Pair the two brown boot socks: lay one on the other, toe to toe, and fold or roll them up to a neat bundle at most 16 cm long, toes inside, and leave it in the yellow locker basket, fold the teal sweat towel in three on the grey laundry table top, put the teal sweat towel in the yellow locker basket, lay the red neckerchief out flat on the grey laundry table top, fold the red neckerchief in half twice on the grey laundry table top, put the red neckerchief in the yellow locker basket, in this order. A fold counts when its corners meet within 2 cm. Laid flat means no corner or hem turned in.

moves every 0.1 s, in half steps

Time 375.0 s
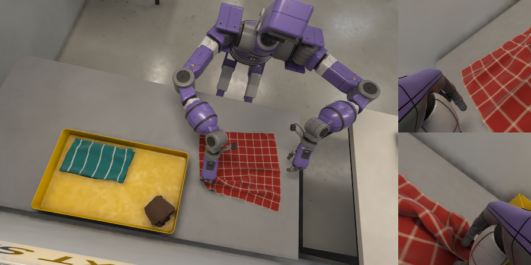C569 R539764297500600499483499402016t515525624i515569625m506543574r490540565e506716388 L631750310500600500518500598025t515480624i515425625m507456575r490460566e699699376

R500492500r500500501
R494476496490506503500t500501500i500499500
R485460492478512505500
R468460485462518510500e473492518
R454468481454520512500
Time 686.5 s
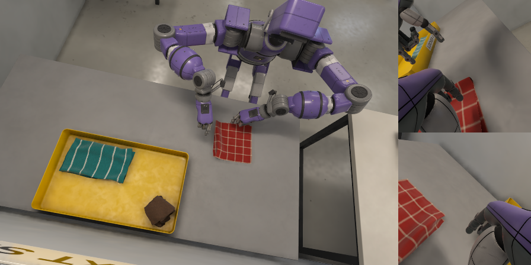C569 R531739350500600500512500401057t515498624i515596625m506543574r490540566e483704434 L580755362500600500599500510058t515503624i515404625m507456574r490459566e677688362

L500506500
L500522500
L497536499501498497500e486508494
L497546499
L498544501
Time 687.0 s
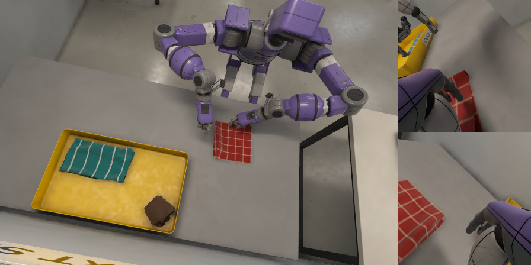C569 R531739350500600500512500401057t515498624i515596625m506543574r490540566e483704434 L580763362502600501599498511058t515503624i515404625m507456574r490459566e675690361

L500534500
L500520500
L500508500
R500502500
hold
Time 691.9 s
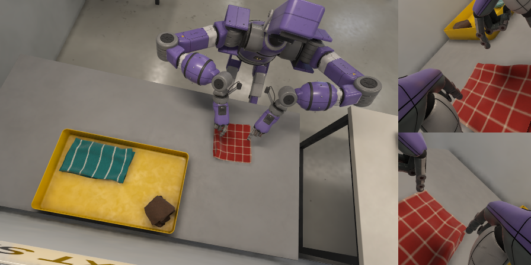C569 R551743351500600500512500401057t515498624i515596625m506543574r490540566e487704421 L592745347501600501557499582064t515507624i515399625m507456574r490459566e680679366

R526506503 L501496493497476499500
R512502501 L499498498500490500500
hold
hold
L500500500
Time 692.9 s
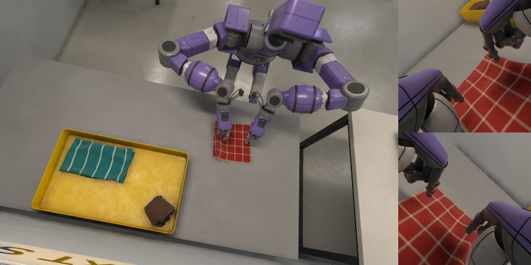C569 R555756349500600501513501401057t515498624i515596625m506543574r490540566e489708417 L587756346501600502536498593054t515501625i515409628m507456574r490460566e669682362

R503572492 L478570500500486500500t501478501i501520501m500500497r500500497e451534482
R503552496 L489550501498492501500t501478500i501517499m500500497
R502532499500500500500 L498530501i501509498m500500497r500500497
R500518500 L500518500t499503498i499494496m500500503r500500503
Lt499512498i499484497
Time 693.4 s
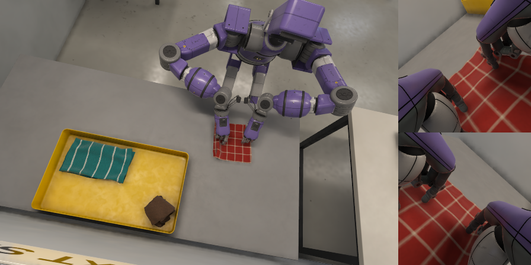C569 R556766349500600501514501401057t515498624i515596625m506543574r490540566e490713416 L585765346500600501531499595024t516480625i516426626m507456572r490460564e662689359

Lt499521498i499477497
Lt499528498i499471497
Rt501500500 Lt500527498i500473497
Rt500501500i499497500 Lt500512499i500492499
Rt500505500i499494500 Lt499496500i500510502
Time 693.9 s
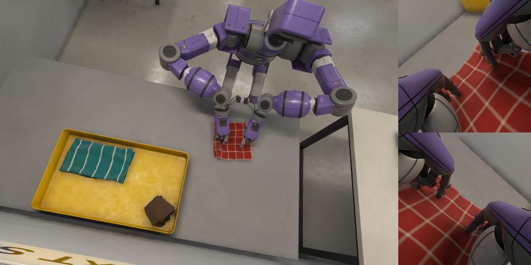C569 R556766349500600501514501401056t515498624i515595625m506543574r490540566e490713416 L585766346500600501530499595066t515508624i515396623m507456574r490459566e662689359

R498506501i499494500 L501506502t500492501i500514503
R498508501t501505500i500493500 L501506502502502499500t500492501i500512502
Rt500505500i500493500 Lt500492500i500510501
Rt500506500i500493500 Lt500493500
R498510501t500506500i500492500 L503510501t500493500i500509501
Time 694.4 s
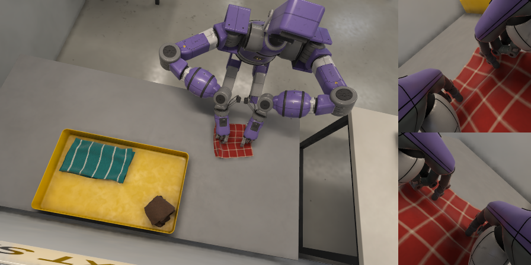C569 R556766348500600501514500401048t515503624i515590625m506543574r490540566e490713416 L585766346500600501531499595052t515498624i514406624m507456574r490459566e662689359

Rt500506500i500492501 Lt500493501i500509501
R498508501t501506500i500492501 Lt500492501
Rt501506501 L503508501
Rt500506500 Lt501495500i501507501
Rt500505500 Li501507501
Rt500504500i500495500 Lt501496500
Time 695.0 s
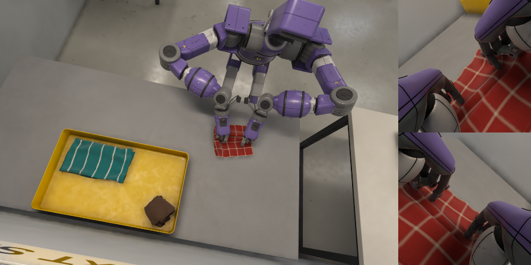C569 R556766348500600500514500401039t515510624i515585625m506543574r490540566e490713416 L585766346500600501531499595044t515492624i515410625m507456574r490459566e662689359

Rt500504500 Lt500496500i500506500
Rt500504500i500495500 Lt500496500
Ri500494500 L501508502
Rt501504500 Lt501496500i500506500
Rt501504500 Lt501496500i500506500
Ri500495500 L503510501t501496500i500506500
Rt500504500i500495500 Li500507500
R498508501t500504500i500495500 L503508501
Ri500495500 Lt501496500
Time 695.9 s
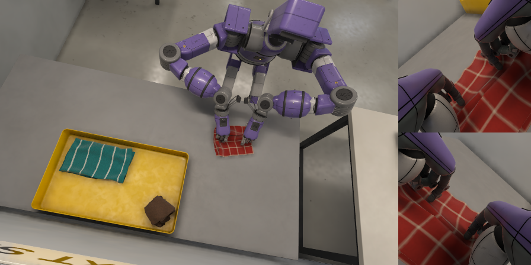C569 R556766348500600500514500401032t515515624i515581625m506543574r490540566e490713416 L585766346500600501531499595037t515488624i515416625m507456574r490459566e662689359

Rt501504500i500495500 Li500506500
Ri500495500
R496510502t501504500i500495500 L503510501t500496500i500506500
Ri500495500
Rt500504500 Lt500496500
Ri500495500 L503508501i500505500
Rt500504500 Lt501496500
R496508502 L503510501i500505500
Rt500504500i499495500 Lt500496500i499505500
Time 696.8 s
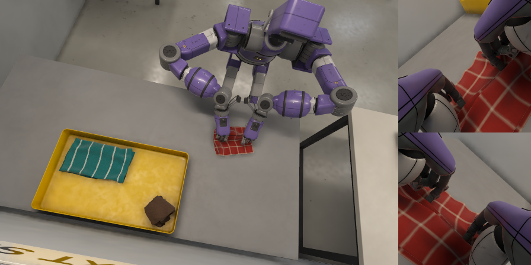C569 R556766348500600500514500401026t515520624i515578625m506543574r490540566e490713416 L585766346500600501531499595031t515484624i516420625m507456574r490459566e662689359

Rt500504500
R498510501i500495500
Rt500504500i500494500 L504508500t501496500i500505500
Rt500504500
Ri500494500 L503510501t501496500
Rt501504500i500494500 Lt500496500i500505500
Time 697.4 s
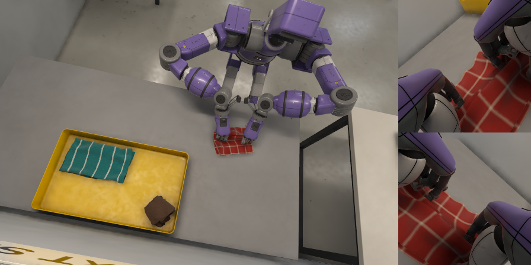C569 R556765348500600500514500401019t515525624i515574626m506543574r490540566e490713416 L585766346500600501531499595026t515480624i515422625m507456574r490459566e662689359

R497508504t501504500i500493500
Rt501504500i500493499 Lt501496500
R496510502t500504500i500492499 L504508500t501496500i500504500
Rt500504500i500493499 Lt501496500i500504500
Rt500504500 Lt500496500i499505500
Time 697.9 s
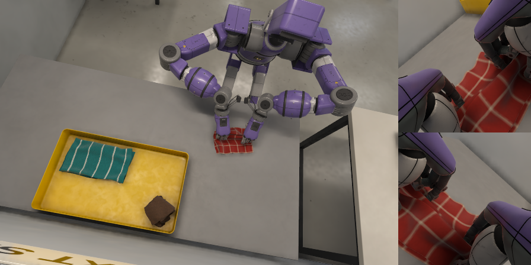C569 R556765349501600501514501401011t515529625i516568626m506543574r490540566e490713416 L585765346500600501531499595022t515477625i515425625m507456574r490459566e663689359

Rt500504500i500495500 Lt500495500
Rt500505500 Li499505500
Rt500505500i500495500 Lt500495500i500505500
Rt500506500i500493500 L503510501t500495500i500506500
Rt500506499i500493499 Lt500497500i503506500
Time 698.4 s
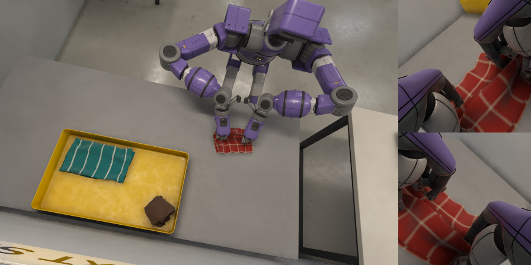C569 R556765348501600501514500401005t515534625i516565626m506543574r490540566e490713416 L585765346500600501532499595016t514473625i515427626m507456574r490459566e663689359

Rt500507499i499498499 Li503508499
Rt500507499 Li503507499
Rt501504498i501494498 L503510501501500497500i503505499
Rt502512495i503484495m500500497r500500498
Rt502520491i504476491r500500497 Li502503500
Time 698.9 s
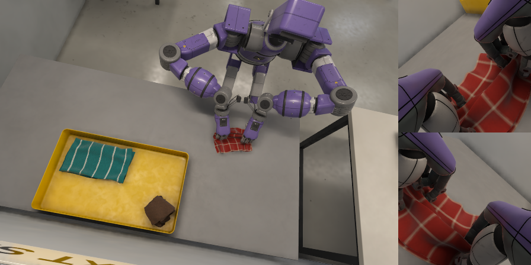C569 R556765349500600501514501401000t515538624i516562625m506544575r490540566e490713416 L585765346501600501531499595013t515472625i520432625m507456574r490459566e662689359

Rt502523490i504475490m500500497r500500497
Ri504478491m500500497r500500497
Rm500500497r500500497
Rm500500497r500500497
Rm500500497r500500497
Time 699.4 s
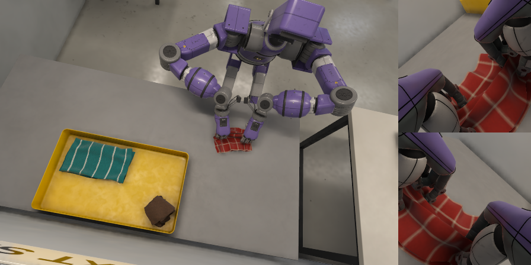C569 R556766348500600501514500401000t516541623i516557625m506544569r490540561e490713416 L585765346501600501531499595012t515472625i521434626m507456574r490459566e662689359

Rm500500497r500501497
Rm500500497r500501497
Rm500500497 Lt500495500i496500500
Rm500500497r500501498 Lt500493500i494502500
Rm500501498
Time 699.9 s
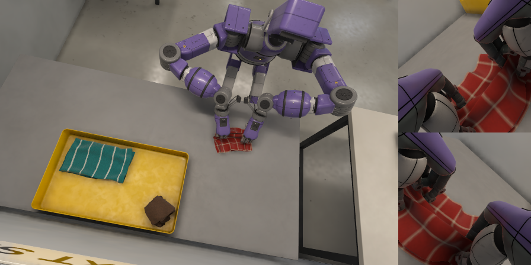C569 R556766348500600500514500401000t516541623i516558625m506544564r490541557e490713416 L585765346501600501531499595011t514471625i518433626m507456574r490459566e662689359

Rm500501498r500502499 Lt501492499i498504500
L504508498t501497499i499506500
Li500507500
Lt501497499i500504499
L504510500t501487497i501512496m500500499r500500499
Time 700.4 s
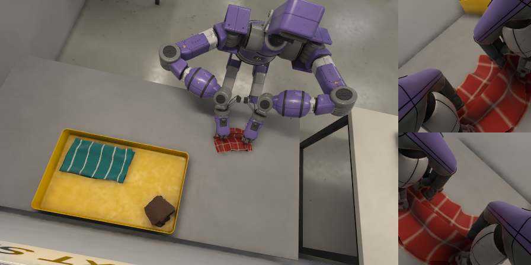C569 R556766348501600500514500401000t516541623i516558625m506545562r490543556e490713416 L584765346501600501532499595006t514468625i516437626m507456574r490459566e662689359

Lt503478493i503520493m500500497r500500497
Lt503474490i504525490
Lm500500497r500500497
Lm500500497r500500497
Lm500500497
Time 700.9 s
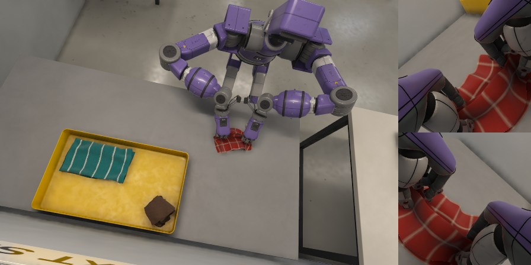C569 R556766348500600500514500401000t516541623i516558625m506545562r490543556e490713416 L585765346501600501531499595000t516460623i519441625m507456570r490459562e662689359

Lm500500497r500500497
Lm500500497
R496504502 L503504501m500500497r500499497
R496484502 L503484501m500500497
R498456501 L503456501m500500497r500499498
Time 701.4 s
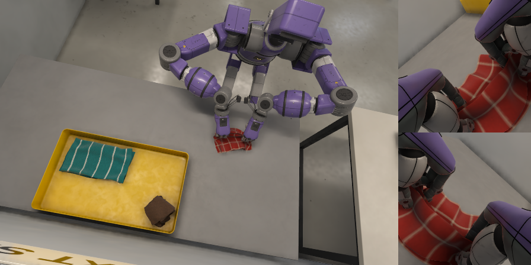C569 R556764349500600501514501401000t516541623i516557625m506545562r490543556e490712416 L585764346501600501531498595000t517460623i520441625m507456565r490459558e663688359

R499418498 L502418499t501479491m500499498e517448516
R499390494 L500390496498502501500m500499498r499499499e521434523
R501382484496504500500 L500380482495504503500e522438527
R504380473491506500500 L502382468492506502500e530456523
R505390462488508499500 L504392455488508504500r500499499e534484514
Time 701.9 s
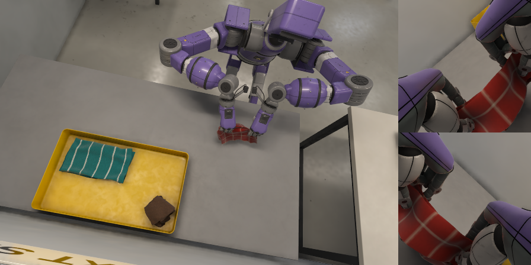C569 R556737345501600498511498401000t516541623i516557625m506545562r490543556e491701413 L585737342500600498534502594000t517459623i520441625m507455562r489457556e668675365

R505400453486508498500 L506400445486508507500
R504420455487508500500 L505418448486508507500
R503444467489506501500 L504444460488506504500e517502503
R502472481494504501500 L501474479
R501492493496502500500 L501492493498502501500
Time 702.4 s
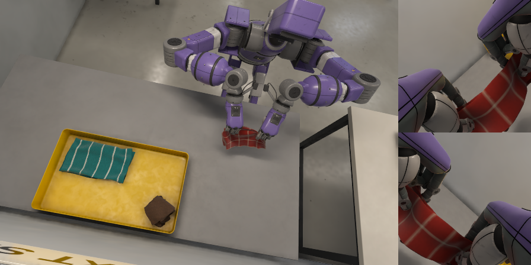C569 R557719335500599488505488401000t516541623i516557625m506545562r490543556e496694408 L586719331495599488538513591000t517459623i520441625m507455562r490457555e674674366

hold
hold
hold
hold
L500502500
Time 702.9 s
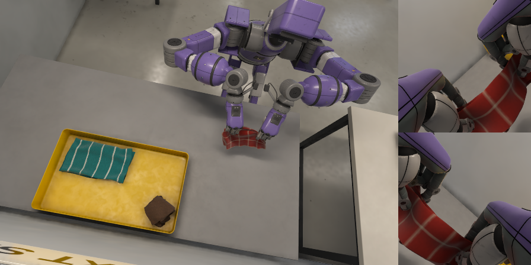C569 R557719335500599487505487401000t516541623i516557625m506545562r490543556e495694408 L586719331495599488539513591000t517459623i520441625m507455562r490457555e674674366

L498502501
hold
hold
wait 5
B501497500
B501493500
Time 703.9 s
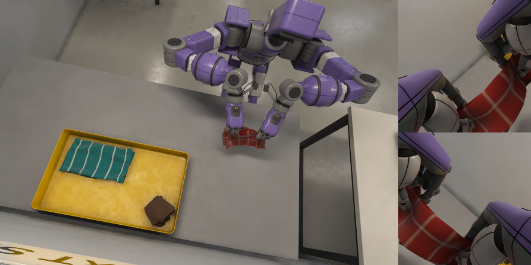C569 R557719335500599487505487401000t516541623i516557625m506545562r490543556e495694408 L586719331495599488539513591000t517459623i520441625m507455562r490457555e674674366

B501489500
B500485500
L500500500 B501481500
B501478499
B501475499
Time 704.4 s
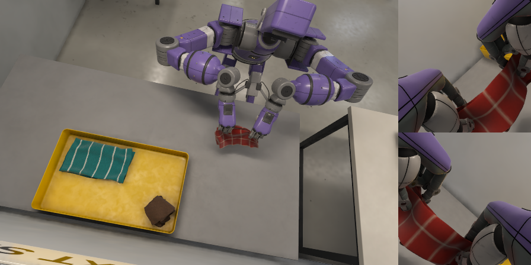C569 R550719336500599487505487401000t516541623i516557625m506545562r490543556e487694409 L578719332495599488539513591000t517459623i520441625m507455562r490457555e665674367

B501472500
B502469500
B502467499
B502466499
B502464500
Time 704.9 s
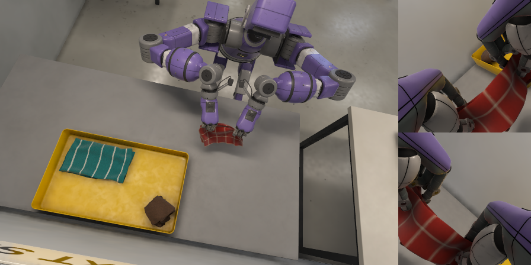C569 R531719338500599487505487401000t516541623i516557625m506545562r490543556e470694411 L560719334495599488539513591000t517459623i520441625m507455562r490457555e648674369

B502463500
B501461499
B501460499
B502460499
B502461500
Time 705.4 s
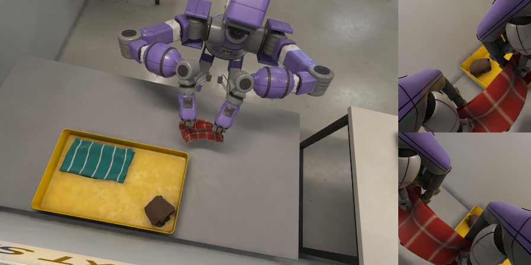C569 R510719341500599487505487401000t516541623i516557625m506545562r490543556e449694414 L539719337495599488540513591000t517459623i520441625m507455562r490457555e628674371

B502462500
B502463500
B502465499
B502466499
B502468499
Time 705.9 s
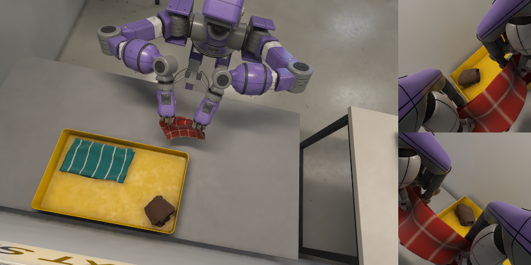C569 R491719344500599487505487401000t516541623i516557625m506545562r490543556e430694417 L520719339495599488540513591000t517459623i520441625m507455562r490457555e608674374

B501470500
B501473500
B501477500
B501480499
B501484499
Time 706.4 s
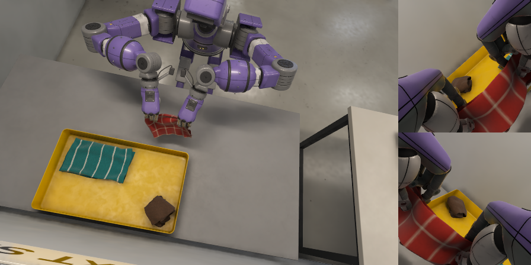C569 R477719346500599487504487401000t516541623i516557625m506545562r490543556e416694419 L506719341495599488540513591000t517459623i520441625m507455562r490457555e594674375

B501487500
B501491500
B500495500
hold
hold
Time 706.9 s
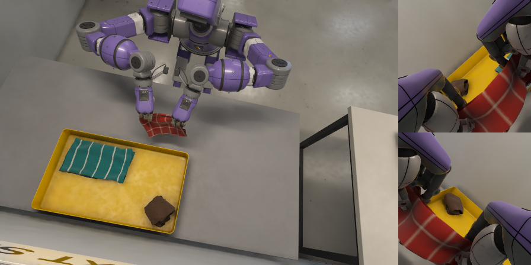C569 R473719346500599487504487401000t516541623i516557625m506545562r490543556e412694419 L501719341495599488540513591000t517459623i520441625m507455562r490457555e590674376

hold
hold
hold
hold
hold
R496500479496500500500 L498500479496500502500
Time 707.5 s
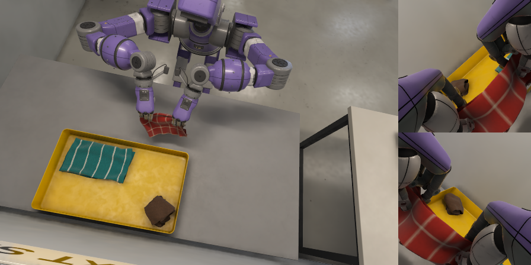C569 R473719346500599487504487401000t516541623i516557625m506545562r490543556e412694419 L502719341495599488540513591000t517459623i520441625m507455562r490457555e590674376

R493498452491500500500 L493498452493500504500
R490498422488500499500 L490498422489500505500
R485498400483498497500 L487498399483498506500e483518488
R484498389479498499500 L488498387481498507500e478520487
R483498387478500500500 L485496386480498510500e472524485
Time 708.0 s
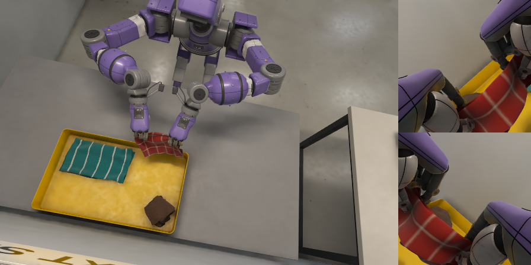C569 R470718322501596474505474404000t515541623i516557625m506545562r490543556e417697412 L498718317490596476538526589000t517459623i520441625m507455562r490457555e586679373

R482506386477500498500 L486508384479498511500e471534483
R483520387474500497500 L485522386476500510500e466542481
R481538391470500499500 L484536389474500511500e469554482
R481550395470500499500 L482550395472500512500e463562481
R483560403472500498500 L483562405474500511500i500523490
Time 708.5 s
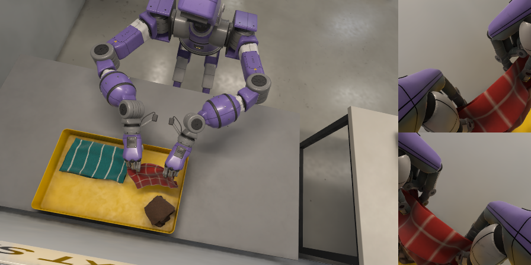C569 R465726292502588453505453412000t515541623i516558625m506545562r490543556e425705403 L494726287482588456534547581000t516459623i520441625m507455562r490457555e577690368

R484574416479500497500e541550470 L487574417481500507500
R494586461498500501500i504478490e526532485 L494586461500500500500
R502594513521500503500 L501594511519500493500
R509588554539500502500 L507588555536500486500
R514572576550500502500 L510572578546500481500
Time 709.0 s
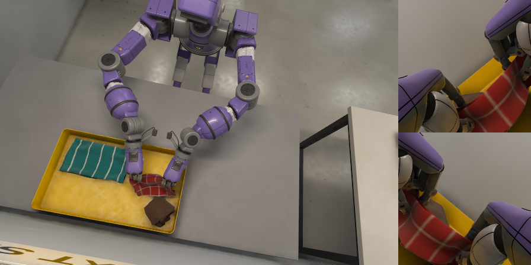C569 R465749292502594466505466406000t515541623i516558625m506545562r490543556e431713399 L494749287487594469536534587000t516459623i521441626m507455562r490457555e570702367

R516560584550500502500 L513558583546500479500e503484501
R517556581547500503500 L512554581544500480500e498486501
R509544554535500503500 L509544554533500486500
R505536522523500502500 L504536525522500491500
R501530502516500501500 L499530503513500495500
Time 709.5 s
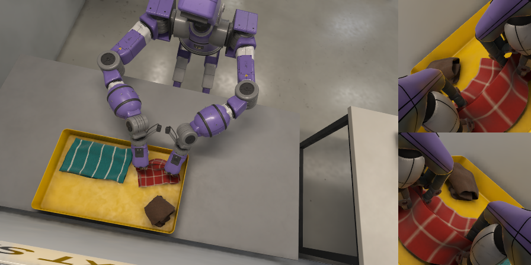C569 R468761307500600496505496400000t515541623i516557625m506545562r490543556e430713399 L496761302499600497539503592000t516459623i521441626m507455562r490457555e569701367

R499524494 L498524492
R499514494 L501514493504500498500
L501506497
hold
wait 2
Rt502518492i504480491m500500501 Lt501481492i499521491m500500501r500500501
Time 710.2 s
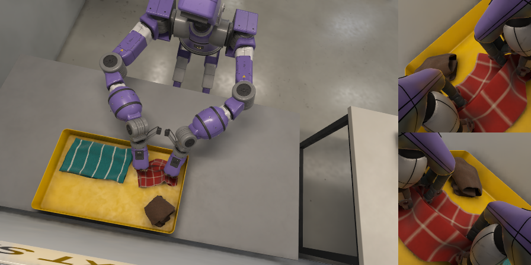C569 R468764306500600499505499400000t515541623i516557625m506545562r490543556e432714398 L496764301500600500539500592000t516459623i521442625m507455562r490457555e566703367

Rt501501499i501496498m500499503r500499503 Lt499500500i496503499m500501504r500502503
Rt500474503i499523502m500500505r500497506 L501504497t498532504i495475503m500501508r500501505
Rt500459501i498535501m500499510r500498506 Lt499545502i495458500m499499508r501503507
Rt499460500i499537500r500499506 Lt500543498i496455496m499500506r501502507
Rt500471497i501528496r500499505 Lt500525496i497466491m500501505r500501505
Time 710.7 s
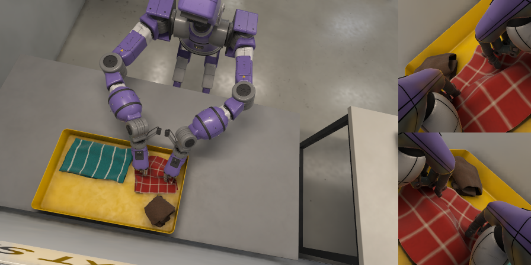C569 R467764306500600499505499400045t516506625i514589626m506544572r490541562e432714398 L496764301500600500539500592055t515499626i516404627m506455571r490460563e566703367

Rt500483497i501509499m500500502 Lt500510498i498481493
Rt500495499i500499500r500500502 Li500498499r500500501
Rt500504501 Li501505502
R500502500t500508502i500495501 L500502500i501507503
Rt500512502i500492501m500500498r500500498 L499504498
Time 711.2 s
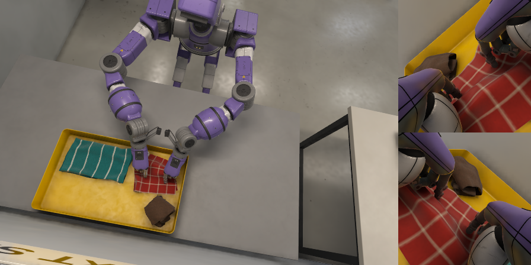C569 R467764306500600499505499400057t515497624i515595625m506544574r490540566e432714398 L496764301500600500539500592067t515509624i515397625m506457574r490460566e566703367

R500504500t500508501i500494501m500500497r500500497 L499504498
R500504500t500504500i500498500m500500497r500500497 L499504498
R500506500m500500497r500500497 L500506500i500501500
hold
Rm499500500r500501500 L499504498500500500500
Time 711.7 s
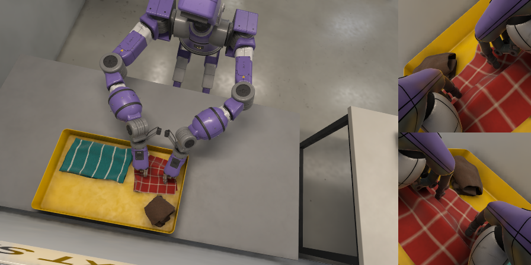C569 R467765306500600499505499400050t515502625i515591626m506544569r490540562e432714398 L496765301500600500539500592068t515509624i515397624m506457574r490460566e566704367

Rm500500501r500500501
Rm500500502r500500502 L499504498
hold
Rm500500502 L501506497
Rr500500501
R500506500t500499500
Li501501500
hold
Rr500500501 L499504498
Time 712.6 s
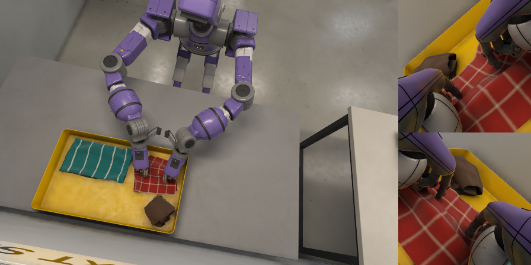C569 R467765306500600499505499400050t515502625i515591626m506544573r490541564e432714398 L496765300500600499539501592067t515509624i515397624m506457574r490460566e566704367

Rm500500501 L499504498i501503501
Li501505502
L499506498i501506502
Li501507502
L500506500i500507502
Li500507501
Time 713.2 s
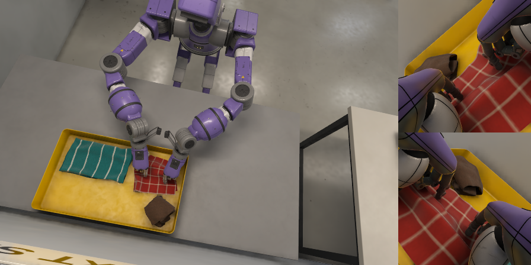C569 R467765306500600499505499400051t515502625i515591626m506544573r490541565e432714398 L496765300500600499539501592065t515509624i516401626m506457574r490460566e565704367

L500506500i500507501
hold
Li500505501
L500506500i500506501
hold
L500506500i501507501
hold
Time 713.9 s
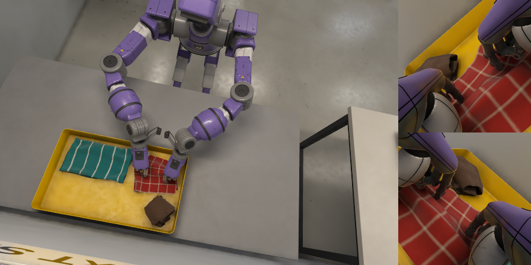C569 R467765306500600499505499400051t515502625i515591626m506544573r490541565e432714398 L496765299500600499539501592063t515509624i516406626m506457574r490460566e565705367

L500506500
Li500506501
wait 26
R499490498 L500492500t500498501i501506502
R499470498t500499500i500502500 L500472500t500499500i501505501
R496442500500500500500t500496500i500505500 L503442501
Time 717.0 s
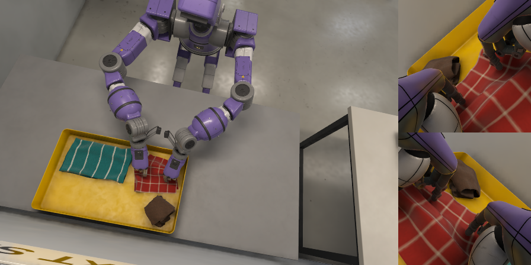C569 R467762306500600500505500400051t515501625i515592626m506544573r490541565e432713398 L496762299500600500539500592059t515508624i516411628m506457575r490460566e565703367

R490424503t500494500i500507500m500500501r500500501 L509422504i499491498
R484416504502502499500t500494500i500506500 L518416504502498499500i499484497
R479420504 L522420504i499485497e521454505
R481436503 L519436506502498499500e519460506
R487458502501502502500 L513458504i500497499e513474503
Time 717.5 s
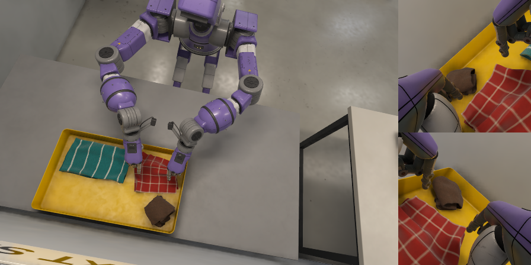C569 R463741307500600500504500400062t515494625i515600626m506544574r490541566e431704399 L500741300500600500538499593065t515508624i515399625m506457575r490460566e570693368

R494480501 L507480501
R497492499500500500500
R500500500
hold
hold
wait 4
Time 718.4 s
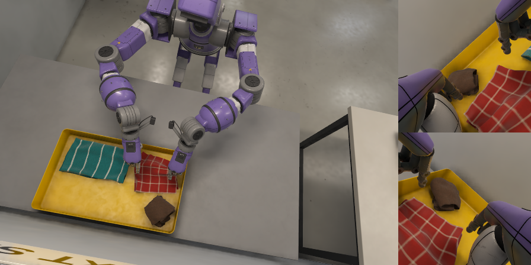C569 R463739307500600500504500400062t515494625i515600626m506544574r490541566e431703399 L501740300501600501538499593064t515508624i515400626m506457575r490460566e570691368

L497524495500494500500t500493501i500503500
L492546488500488500500t500487501i500508500
R500502500 L490558485498486501500t500487500i500508499
L490552485498486501500t500496499
L495532491t500498499i500500499
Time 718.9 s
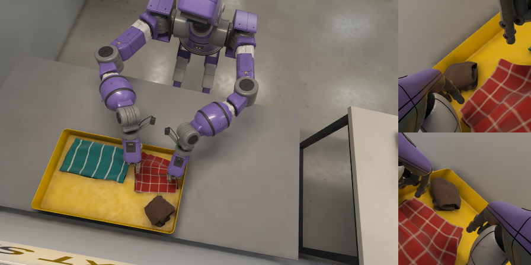C569 R463740307500600501504501400062t515494625i515600626m506544574r490541566e431703399 L499749298500600500530500595047t516495625i515410626m506457575r490460566e566697367

L498512496t500499500i500501500
Lt500493500i500506500m500500498r500500499
Lt499499500i499502500m500499500r500500501
hold
Lm500500501r500500501
hold
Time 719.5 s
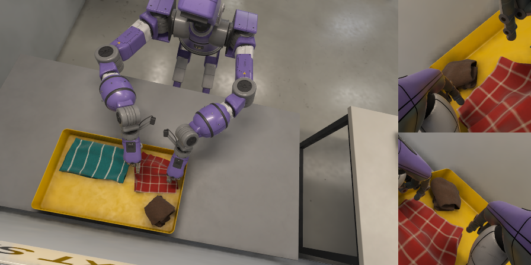C569 R463740307500600500504500400062t515494625i515600626m506544574r490541566e430703399 L499751297500600500528500596044t515493624i515412625m506456574r490460567e565698367

hold
hold
L500518500500498500500
L500538500
L500552500
L500552500502500499500e493522499
